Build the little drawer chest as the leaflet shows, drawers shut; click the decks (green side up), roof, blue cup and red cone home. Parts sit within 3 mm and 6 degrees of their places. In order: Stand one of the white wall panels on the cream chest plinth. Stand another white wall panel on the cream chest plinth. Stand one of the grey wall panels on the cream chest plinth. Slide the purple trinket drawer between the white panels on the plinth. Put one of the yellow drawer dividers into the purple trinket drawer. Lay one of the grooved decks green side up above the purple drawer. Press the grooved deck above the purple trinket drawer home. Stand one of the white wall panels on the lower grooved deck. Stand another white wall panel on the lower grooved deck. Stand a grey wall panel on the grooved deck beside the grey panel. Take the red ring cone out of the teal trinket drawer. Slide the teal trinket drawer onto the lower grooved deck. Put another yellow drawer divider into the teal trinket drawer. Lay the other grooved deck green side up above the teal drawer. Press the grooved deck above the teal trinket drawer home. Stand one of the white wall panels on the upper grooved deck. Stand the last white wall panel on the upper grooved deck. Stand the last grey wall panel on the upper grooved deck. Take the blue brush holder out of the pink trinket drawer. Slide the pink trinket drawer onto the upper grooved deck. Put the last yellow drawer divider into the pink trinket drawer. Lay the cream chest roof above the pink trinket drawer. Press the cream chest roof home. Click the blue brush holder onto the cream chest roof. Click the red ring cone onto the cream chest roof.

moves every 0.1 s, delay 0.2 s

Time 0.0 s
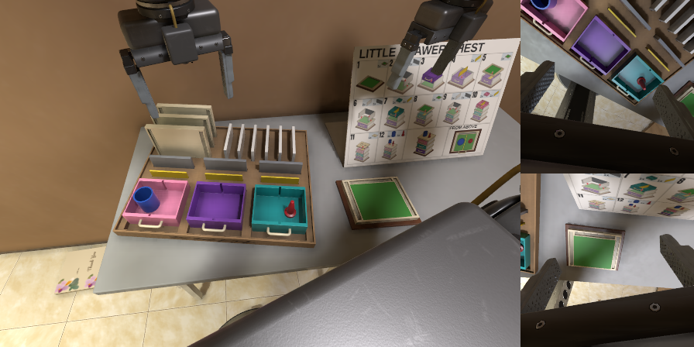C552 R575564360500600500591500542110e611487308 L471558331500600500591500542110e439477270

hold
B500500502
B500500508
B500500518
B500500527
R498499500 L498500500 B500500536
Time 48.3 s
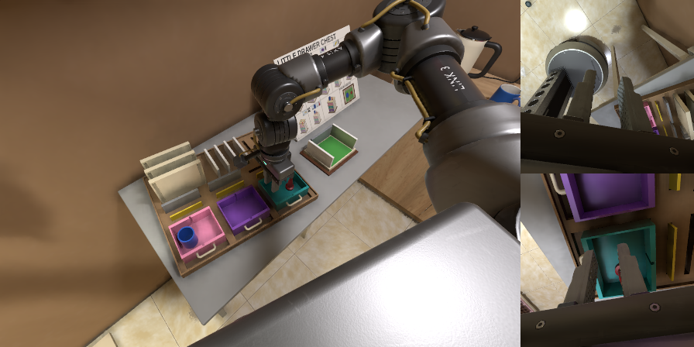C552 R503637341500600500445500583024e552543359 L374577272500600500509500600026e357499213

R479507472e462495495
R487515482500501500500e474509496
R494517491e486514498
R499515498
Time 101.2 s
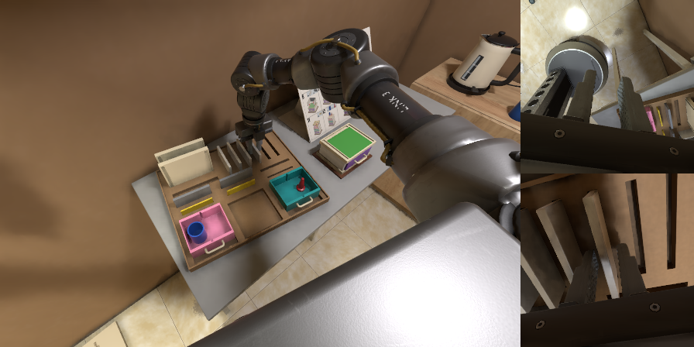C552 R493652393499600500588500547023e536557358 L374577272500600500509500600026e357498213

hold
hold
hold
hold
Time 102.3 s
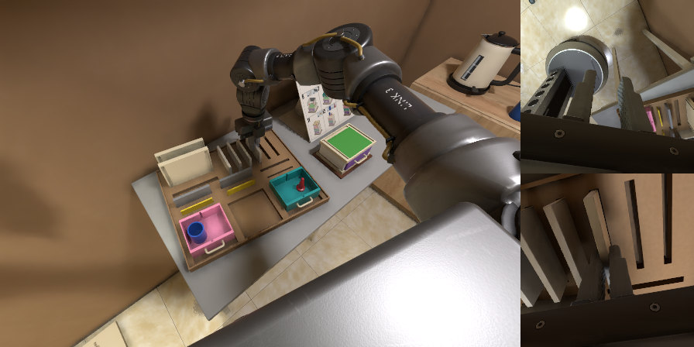C552 R493647393499600500588500547007e538554358 L374577272500600500509500600026e357498213

R547486493499497500500
R554486493499496500500
R558485492500496500500
R558486491500497500500
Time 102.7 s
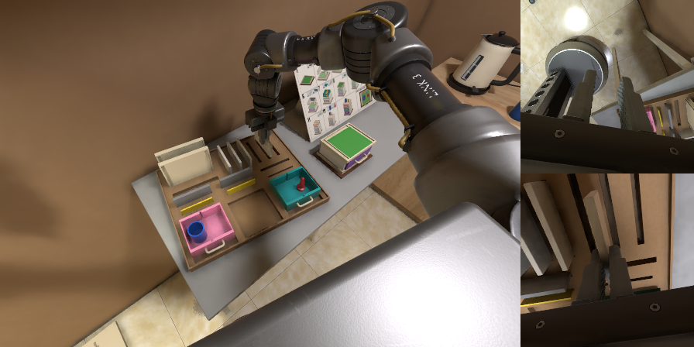C552 R504639392500600500587500550007e551546359 L374576272500600500509500600026e358498213

R558485491500497500500
R558485491499496499500e553487487
R559485492499496499500e551487484
R557485492500496500500
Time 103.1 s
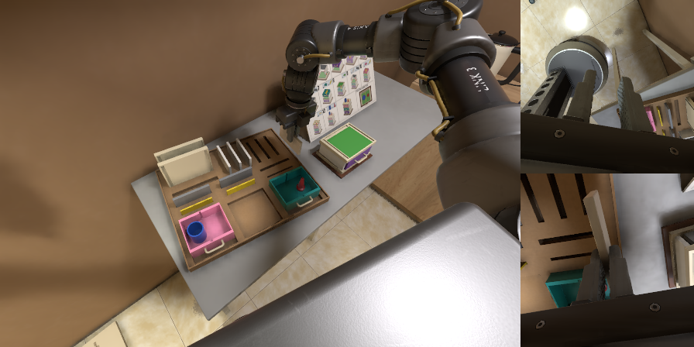C552 R526633388499600501584500554007e575542357 L374576272500600500509500600026e357498213

R555486491500497500500
R551488492500497500500
R539498494
R526509496499498499500
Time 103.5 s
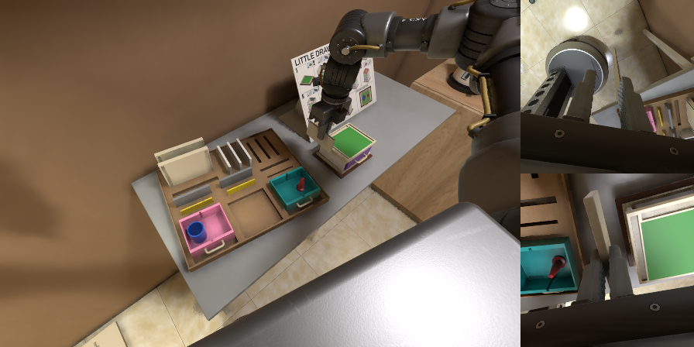C552 R549627385499600501581500558007e595538350 L374576272500600500509500600026e357498213

R513515498
R504515500
R500510501
R499504500501500500500
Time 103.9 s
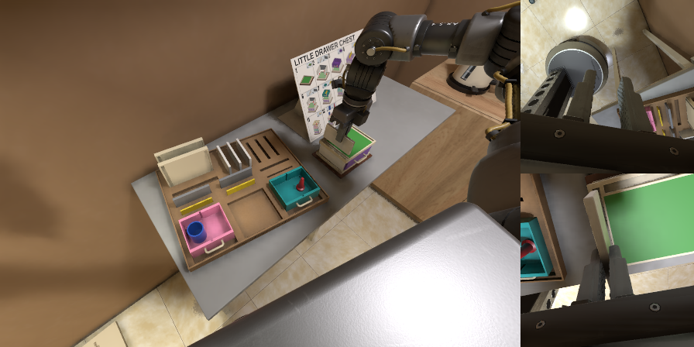C552 R561630383500600499580500560007e603541345 L374576272500600500509500600026e357498213

hold
hold
hold
R500501500
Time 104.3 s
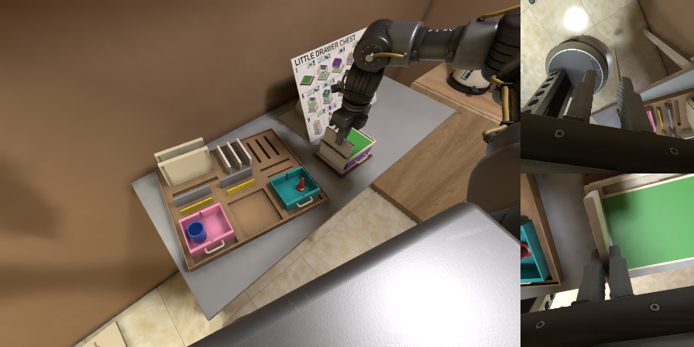C552 R561632383500600500580500560007e603541346 L374576272500600500509500600026e357498213

R499503499
R499504499
R499504499
R500505499
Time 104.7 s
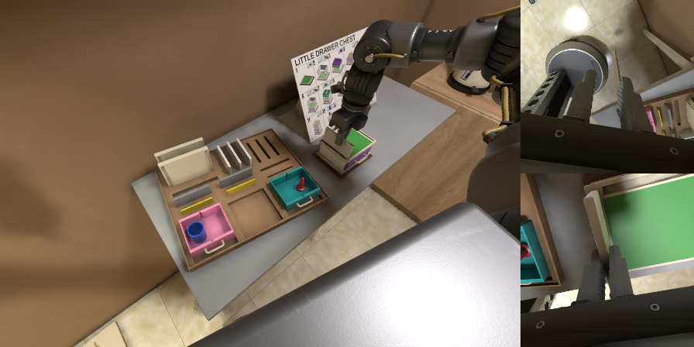C552 R561633383500600500580500560007e603542346 L374576272500600500509500600026e357498213

R500505500
R500504500
hold
R500500500
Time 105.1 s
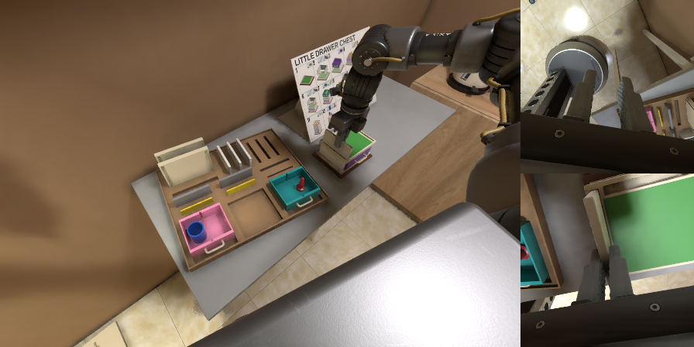C552 R561634383500600501580500560007e603543346 L374576272500600500509500600026e357498213

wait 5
R500500500500500500512
hold
hold
hold
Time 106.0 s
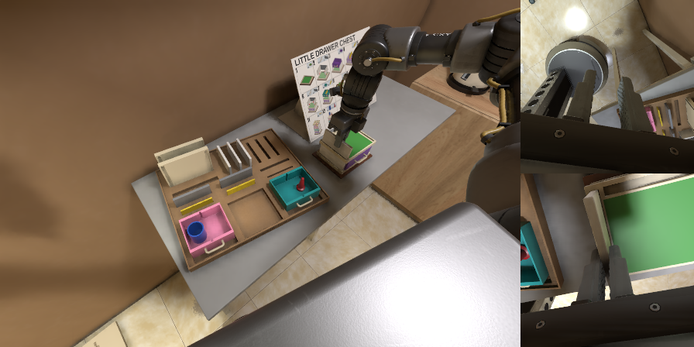C552 R561634383500600500580500560014e603543346 L374576272500600500509500600026e357498213

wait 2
R500494499
R500487499
R500477500
R499472500500500500505e500479497
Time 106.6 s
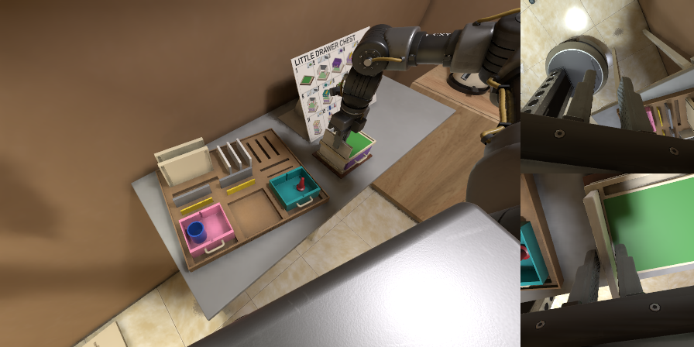C552 R561633383500600500580500560019e604542345 L374576272500600500509500600026e357498213

R489476501500501500500
R477486501500502500500
R462497502500502500500
R452504504500503500500
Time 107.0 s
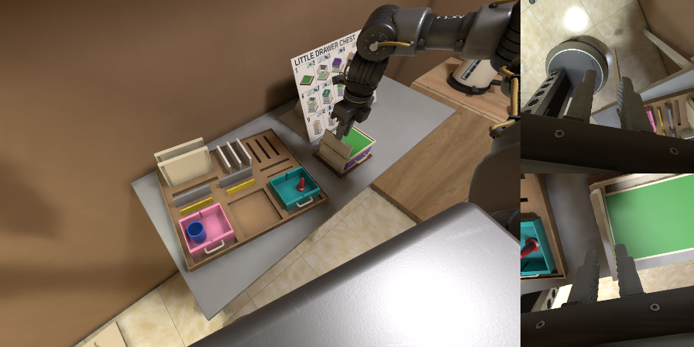C552 R558624383500600501580500560024e601536346 L374576272500600500509500600026e357498213

R444508505499503500500
R442509505499503500500e448502520
R441509504500503500500e447502517
R441508504501504500500e447504514
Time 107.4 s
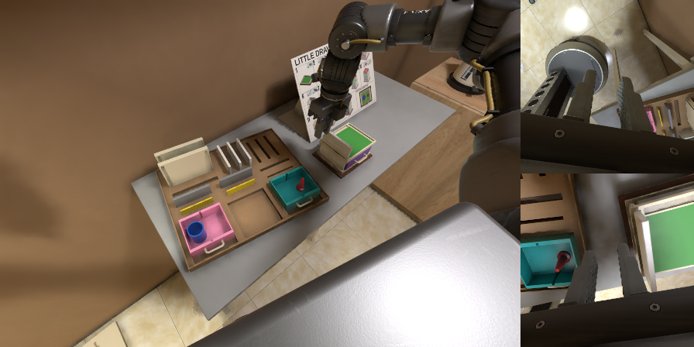C552 R539625385500600500582500557024e584536353 L374576272500600500509500600026e357498213

R441509504500504500500e446507511
R441508504500504501500e444507508
R440509504500503501500
R441508504501503500500
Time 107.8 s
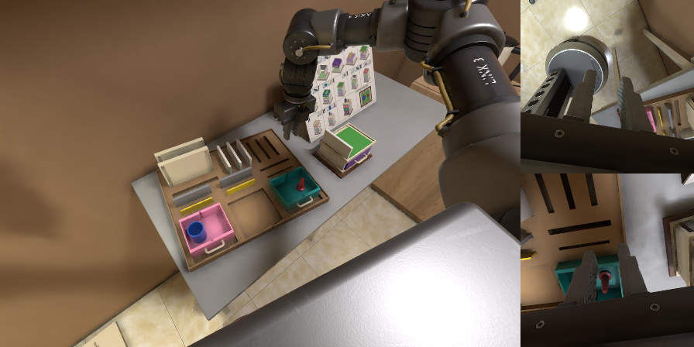C552 R516629387500600500585500552024e563538358 L374576272500600500509500600026e357498213

R445508504500503500500
R450508504500503500500
R463513503
R476518502501501500500
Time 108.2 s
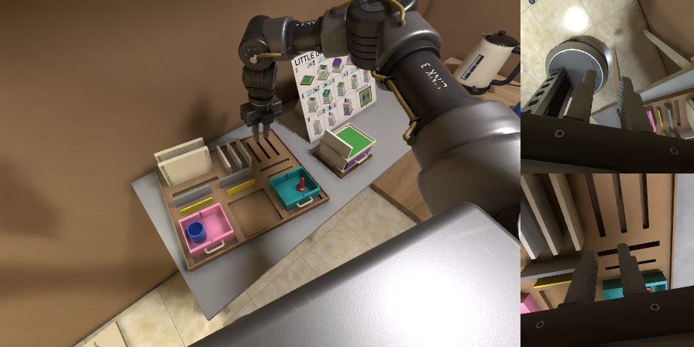C552 R494632388500600499587500548024e540542358 L374576272500600500509500600026e357498213

R489519501501501501500
R497516501
R501510501
R501504500500500500500
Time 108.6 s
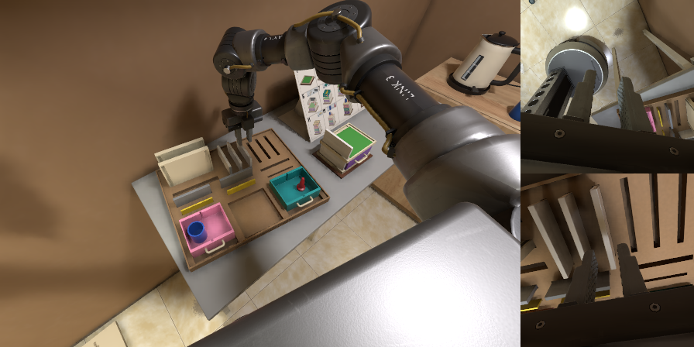C552 R485638389500600500588500547024e533547357 L374576272500600500509500600026e358498213

hold
hold
hold
R500506500
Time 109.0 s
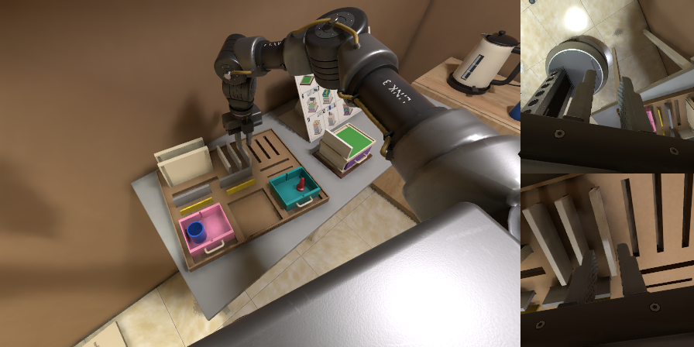C552 R485640389500600500588500547024e532549357 L374576272500600500509500600026e357498213

R500512500500499500500
R500520499
R500523499
R500522499
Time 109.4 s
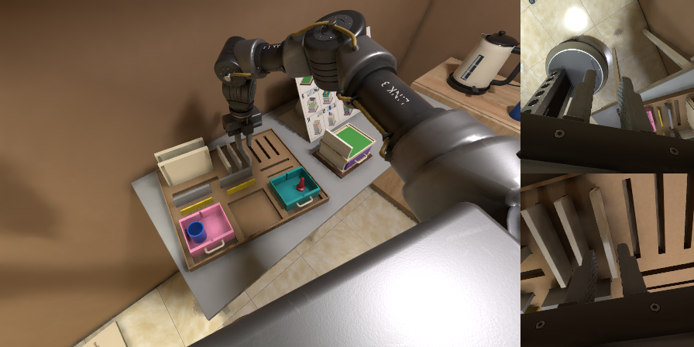C552 R485643389500600500588500547024e531551357 L374576272500600500509500600026e357498213

R500517500e495508499
R500509500
R500503500
hold
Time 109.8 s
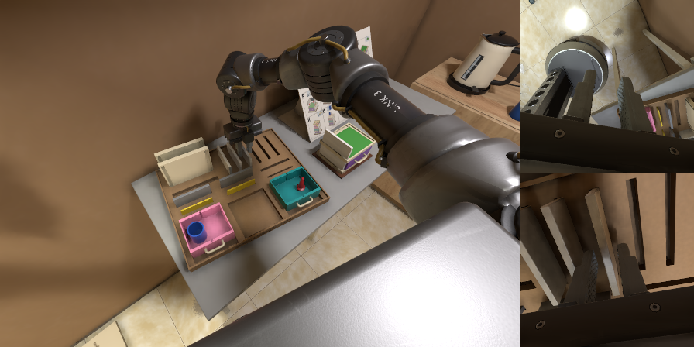C552 R485651389500600500588500548024e530555356 L374576272500600500509500600026e357498213

R500500500500500500476
hold
hold
hold
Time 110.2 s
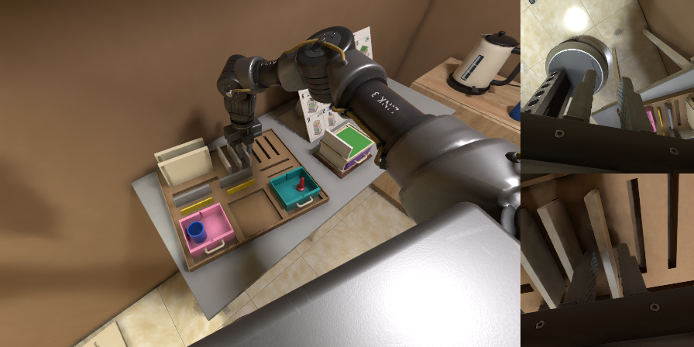C552 R485652389500600500588500548021e530556356 L374576272500600500509500600026e357498213

hold
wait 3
R500493500
R500486500
R501477500
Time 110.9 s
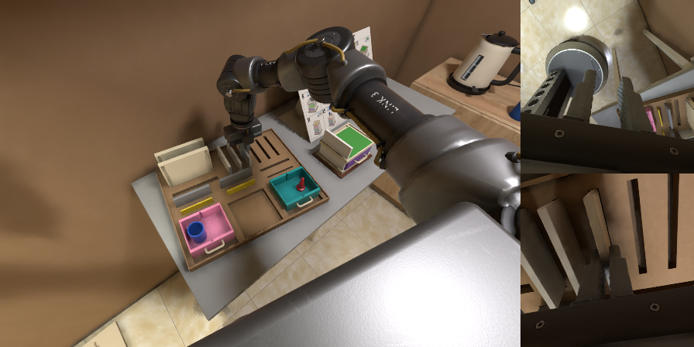C552 R485652389500600500588500548007e530556356 L374576272500600500509500600026e357498213

R505473500
R514471502500499500500
R525472503
R536471505500498500500
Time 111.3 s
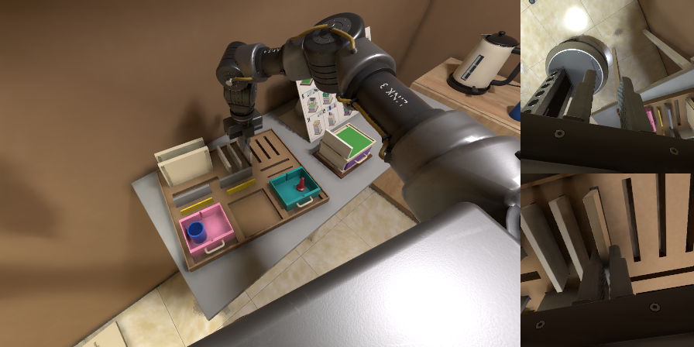C552 R486643389500600500588500548007e532551357 L374576272500600500509500600026e357498213

R544469506
R547467506499498500500e544474501
R548466506499498500500e544472498
R548467506500498500500e542474496
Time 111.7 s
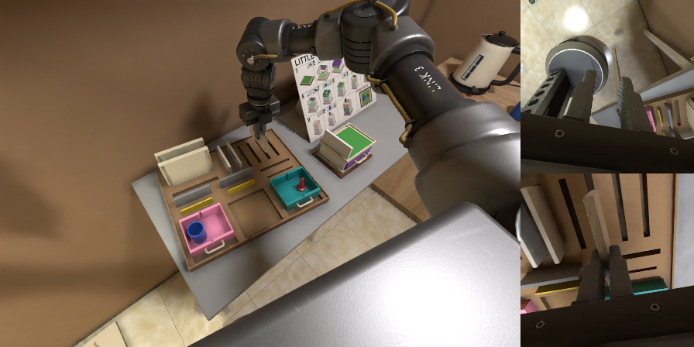C552 R502629391500600500587500550007e550540359 L374576272500600500509500600026e357498213

R550468507500498499500e540473493
R552472507500498499500e538475491
R554475507499497500500e541480489
R556482507e541488489
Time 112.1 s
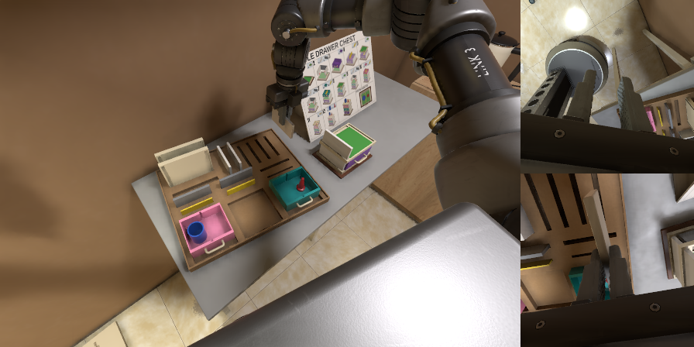C552 R522617394500600500585500553007e567529356 L374576272500600500509500600026e357498213

R557489508500498500500e538495490
R559497509500498499500e537499489
R558503509500497499500e533503490
R558509508e532507490
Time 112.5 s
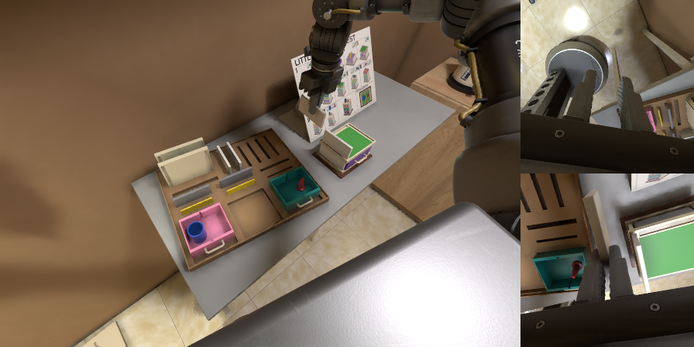C552 R544612397499600500583501555007e583526352 L374576272500600500509500600026e357498213

R557514508500498500500e530512491
R556518508500498500500
R556520508500498500500
R551519507501498499500
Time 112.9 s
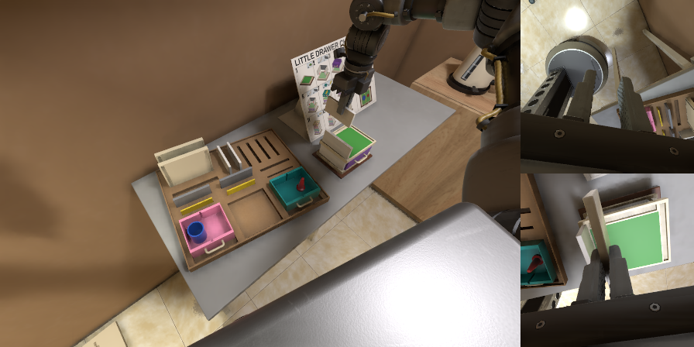C552 R564616400499600499582501558007e592529349 L374576272500600500509500600026e357498213

R546518506
R533519504501499500500
R521522503500499500500
R510522501
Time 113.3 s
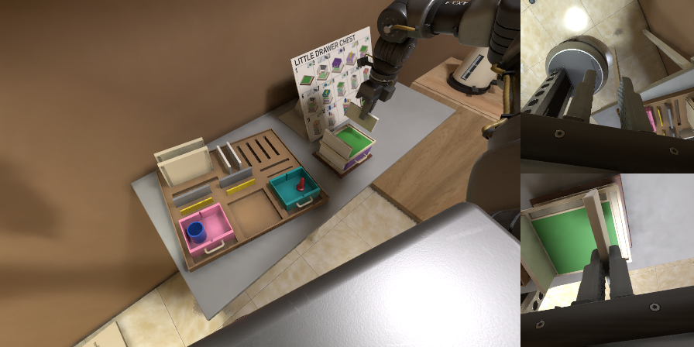C552 R585624402499600500580500560007e601536346 L374576272500600500509500600026e357498213

R503517501
R500509500
R499503500
hold
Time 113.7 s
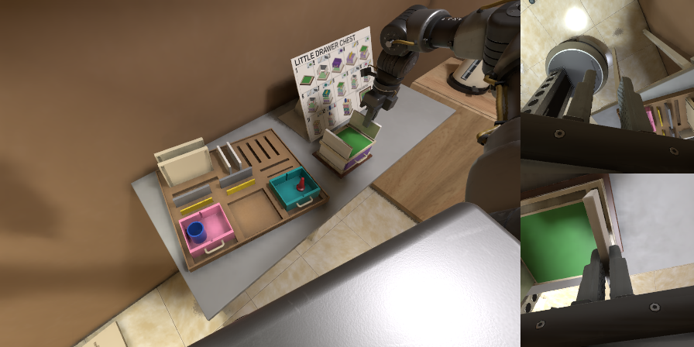C552 R587631403500600500580500560007e601540347 L374576272500600500509500600026e357498213

hold
hold
R500501500
R500503499
R500505499
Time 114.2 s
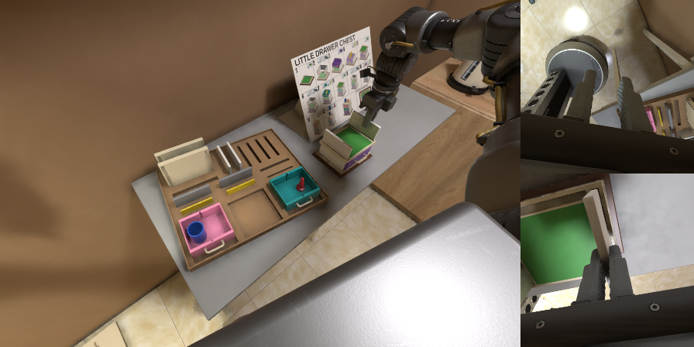C552 R587632403500600500580500560007e601540347 L374576272500600500509500600026e357498213

R500505499
R500505500e501506500
R500505501e502508500
R500500500e500499500
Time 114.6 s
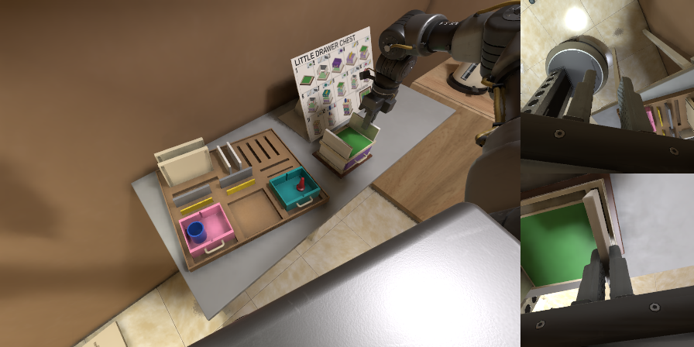C552 R587633403500600500580500560007e601541347 L374576272500600500509500600026e357498213

Re499495500
hold
hold
hold
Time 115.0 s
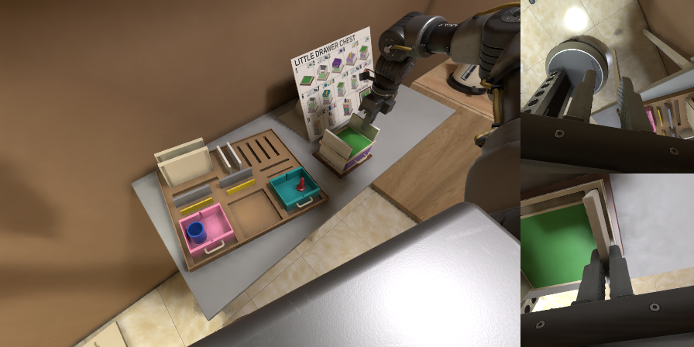C552 R587634403500600500580500560007e601541347 L374576272500600500509500600026e357498213

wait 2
R500500500
R500501500
R500502500e501506500
R500503500e502509500
